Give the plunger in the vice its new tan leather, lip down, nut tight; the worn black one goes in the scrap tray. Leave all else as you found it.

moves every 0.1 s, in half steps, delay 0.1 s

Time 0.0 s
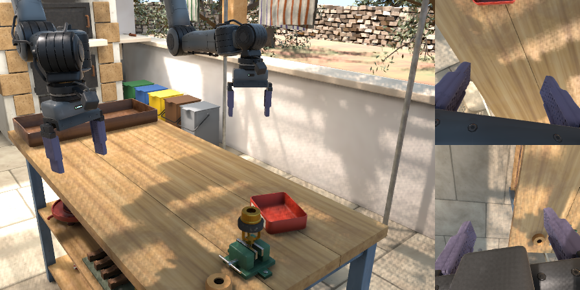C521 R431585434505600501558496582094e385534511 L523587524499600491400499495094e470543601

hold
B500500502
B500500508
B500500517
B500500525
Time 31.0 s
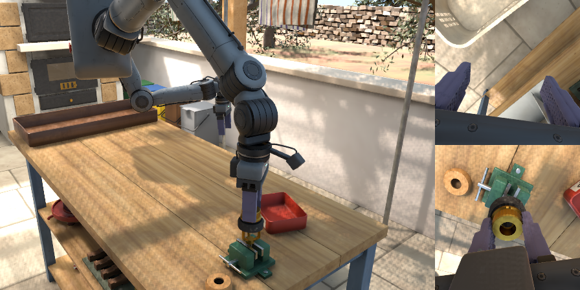C521 R519615434500600500507500600039e474495478 L510654686508600496470499405094e420611663

R497500502500386500500
R496500501501386502500
R496500501498386501500
R496500501500386500500
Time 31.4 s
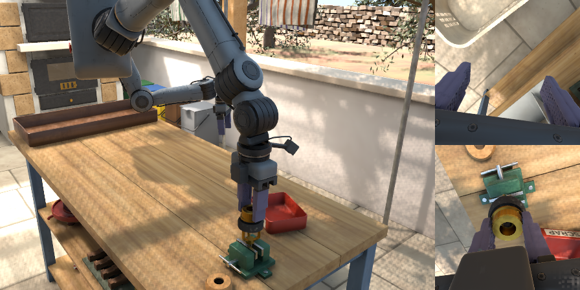C521 R518615434500600500428500570039e481494484 L510654686508600496470499405094e420611663

R496500501500386500500
R497500499500386500500
R497500499500386500500
R497500499500386500500
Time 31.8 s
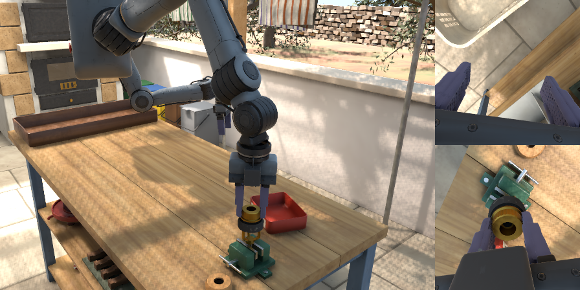C521 R518615434500600500401500490039e488497490 L510654686508600496470499405094e420611663

R497500499500394500514
R497500499500434500500
R499500498500476500500
hold
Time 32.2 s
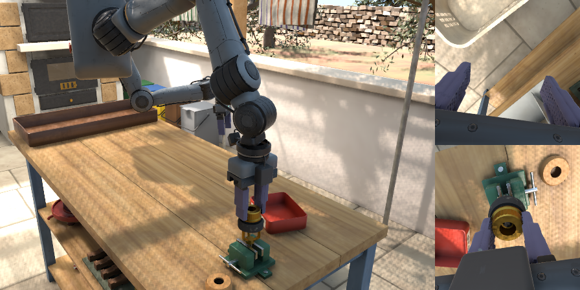C521 R518615434500600500419500442042e492499493 L510654686508600496470499405094e420611663

hold
hold
R502498499
hold
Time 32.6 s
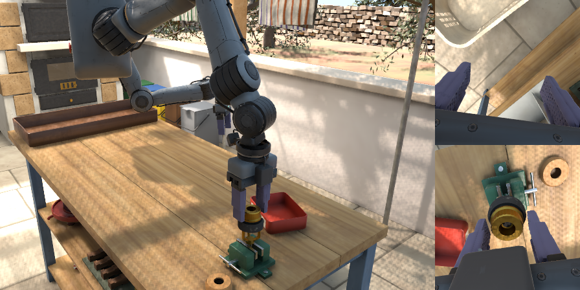C521 R518615434500600500419500442053e492499493 L510654686508600496470499405094e420611663

hold
hold
R500500500500550500500
R500500500500598500500e480484484
R500500500500614500500
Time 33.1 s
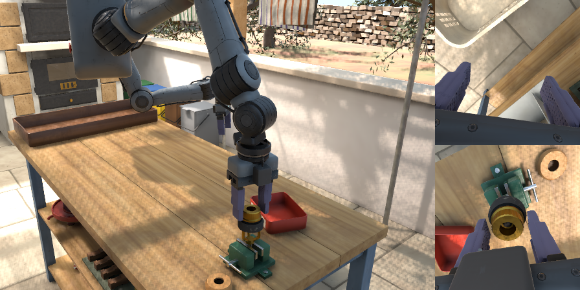C521 R518615434500600500403500475053e489498491 L510654686508600496470499405094e420611663

R500500500498614501500
R498500501500614500500
R500500500500614500500
R500500500500614500500
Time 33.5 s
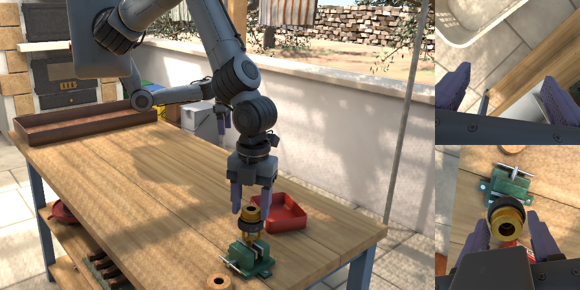C521 R518615434500600500419500558053e482494485 L510654686508600496470499405094e420611663

R500500500498614501500
R500500500498614501500
R500500500500614500500
R500500500500614500500
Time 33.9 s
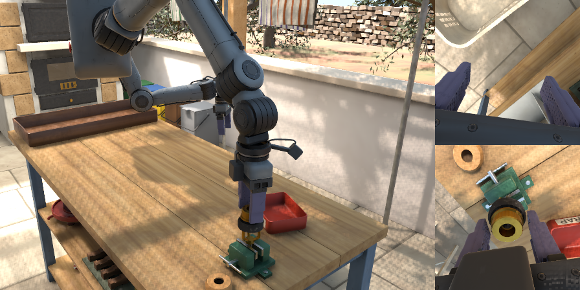C521 R518615434500600500492500600053e475494479 L510654686508600496470499405094e420611663

R500500500498612501500
R502500499498612501500
R502500499500614500500
R500500500500614500500e476516478
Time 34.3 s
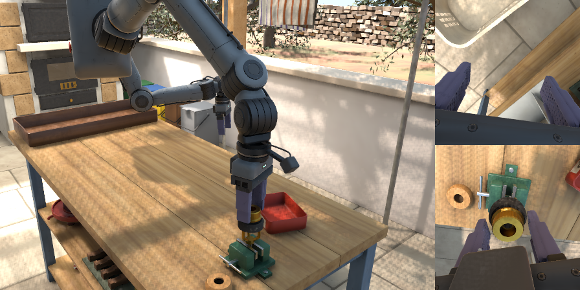C521 R518615434500600500563500578053e470496475 L510654686508600496470499405094e420611663

R498500501498614501500
R500500500498614501500
R500500500500614500500
R500500500500614500500
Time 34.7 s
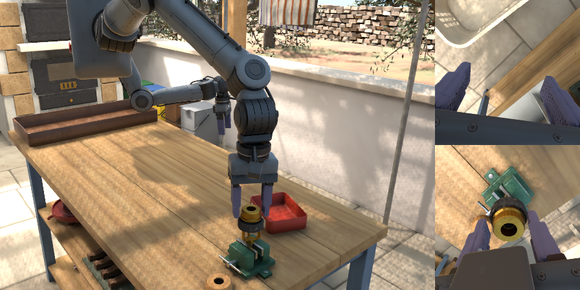C521 R518615434500600500600500491053e463502468 L510654686508600496470499405094e420611663

R500500500500614500500
R500500500500614500500
R500502500498614501500
R500502500498612501500e491524489
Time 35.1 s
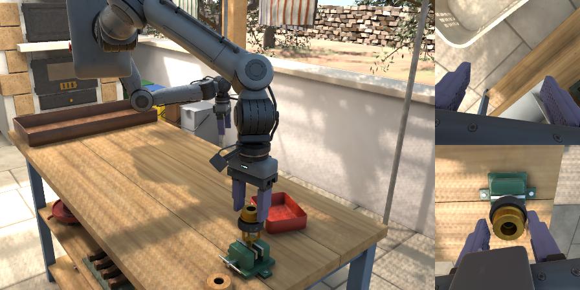C521 R518615434500600500557500418053e458509464 L510654686508600496470499405094e420611663

R500500500500614500500
R500500500500614500500
R501500502500614500500
R500500500500614500500
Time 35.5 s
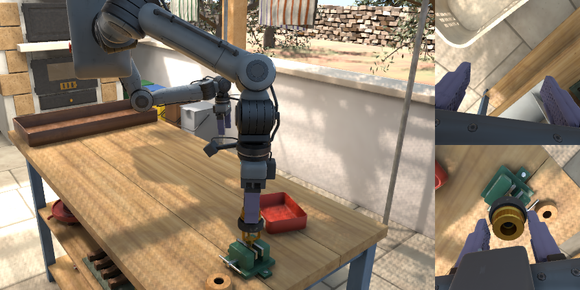C521 R518615434500600500474500403053e456514461 L510654686508600496470499405094e420611663

R500500500500614500500
R498500501500614500500
R500500500500606500460
R500500500500566500460
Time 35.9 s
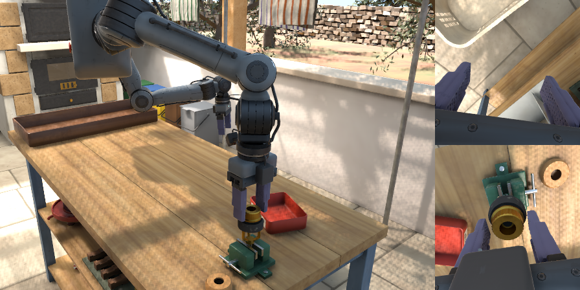C521 R518615434500600500415500447053e454517460 L510654686508600496470499405094e420611663

R500500500500522500460
hold
R500500500500500500500
R500500500500500500460
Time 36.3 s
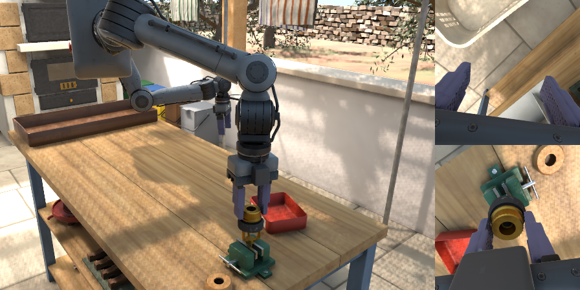C521 R518615434500600500406500465040e454518460 L510654686508600496470499405094e420611663

R499500498500500500490
R499500498500500500490
R499500498500500500490
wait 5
R499500498500452500500
R499500498500404500500
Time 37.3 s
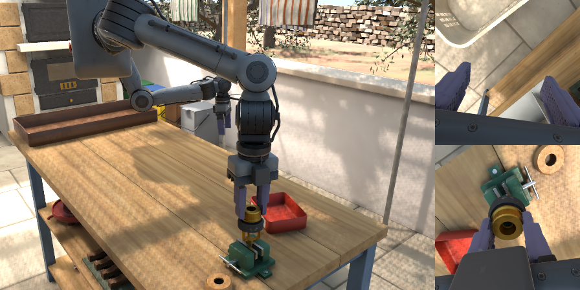C521 R518615434500600500412500452040e454518460 L510654686508600496470499405094e420611663

R499500498500386500500
R500500500500384500500
R500500500500384500500e513478508
R500500500500384500500
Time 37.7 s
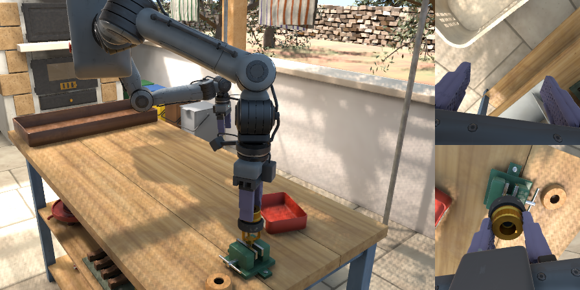C521 R518615434500600500480500402040e456513462 L510655686508600496470499405094e420611663

R500500500500384500500
R501500502500386500500
R501500502500386500500
R499500503501386502500e521468517
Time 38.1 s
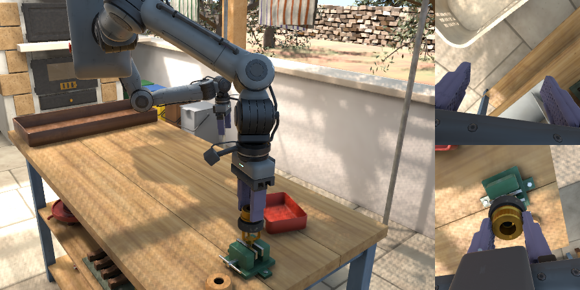C521 R518614434500600500562500422040e458508464 L510655686508600496470499405094e420611663

R499500503501386502500
R499500503501384502500
R498500504501384502500
R498500504501386502500
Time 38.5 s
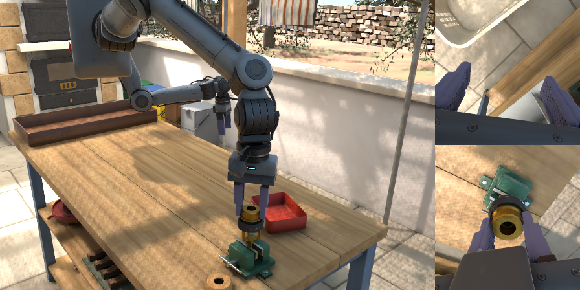C521 R518614434500600500600500498040e463502468 L510655686508600496470499405094e420611663

R498500504501386502500
R498500504501386502500
R496500505501386502500e531476530
R496500505501386502500
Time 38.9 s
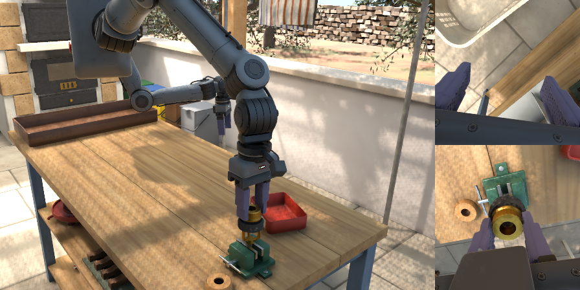C521 R518614434500600500566500575040e469497473 L510655686508600496470499405094e420611663

R495500503501386502500
R495500503501386502500
R495500503501386502500
R494500502500386500500
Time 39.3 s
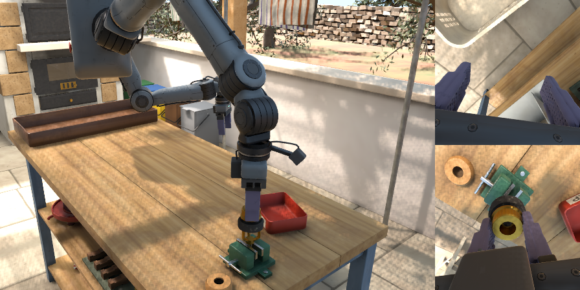C521 R519614434500600500496500600040e474494478 L510654686508600496470499405094e420611663

R496500501500386500500
R496498501499386503500
R496496501498386501500
R496496501500386500500e538508533
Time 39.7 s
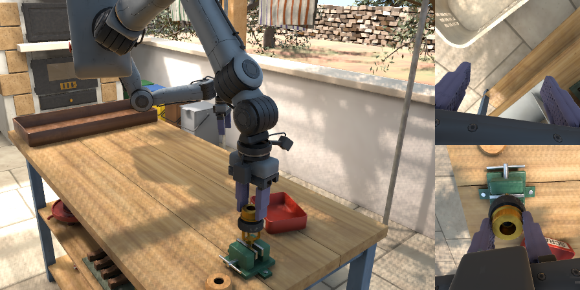C521 R518614434500600500415500552040e482494485 L510654686508600496470499405094e420611663

R497494499500386500500
R497494499498386501500
R499494498500386500500
R499494498501394502500
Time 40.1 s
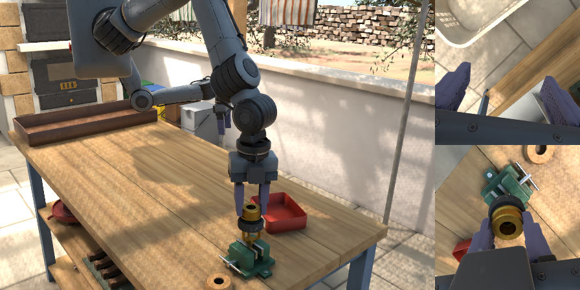C521 R518614434500600500402500479040e488496490 L510654686508600496470499405094e420611663

R499496498500434500500
R502498499500478500500
R502498499
hold
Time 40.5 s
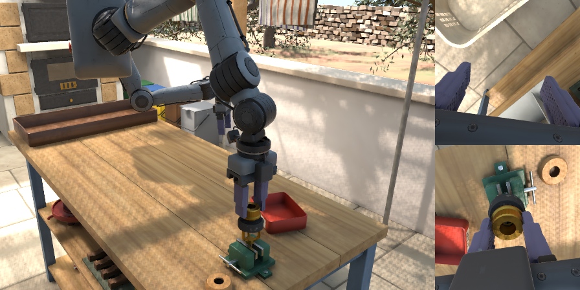C521 R518613434499600500418500442040e492498493 L510654686508600496470499405094e420611663

hold
hold
R500484500500516500500
R495470503500532500500
R481472515500546500500
